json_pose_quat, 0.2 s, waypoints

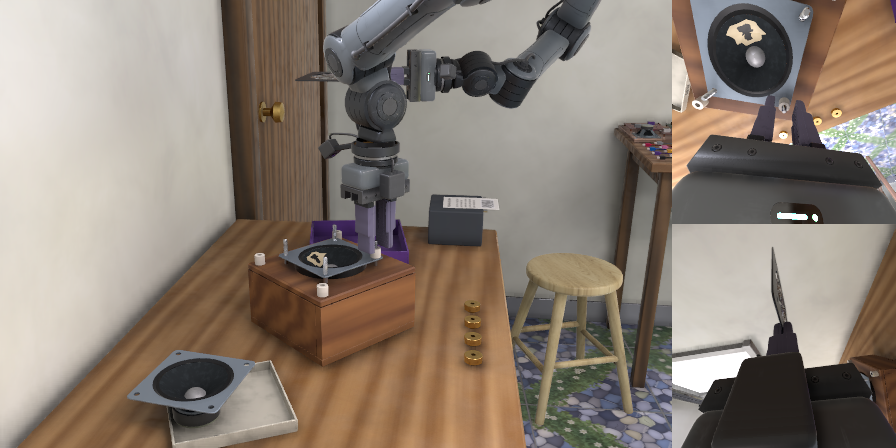R 505 -99 345, 95 32 0, 0 0 -100, 1. L 419 265 145, 0 0 -100, -58 -82 0, 26. Base. Camera 219 1211 508, 25 -91 -33, -97 -26 -2
{"right": {"position": [0.505, -0.099, 0.345], "rotation": [0.575, -0.575, 0.412, -0.412], "gripper": 0.001}, "left": {"position": [0.419, 0.265, 0.145], "rotation": [0.000, -0.953, 0.303, 0.001], "gripper": 0.026}, "base": [0.000, 0.000, 0.000]}

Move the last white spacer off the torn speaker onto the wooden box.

{"right": {"rotation": [0.578, -0.579, 0.407, -0.407], "gripper": 0.000}, "left": {"position": [0.420, 0.265, 0.138], "rotation": [0.000, -0.953, 0.302, -0.001], "gripper": 0.000}, "base": [0.000, 0.000, -0.001]}
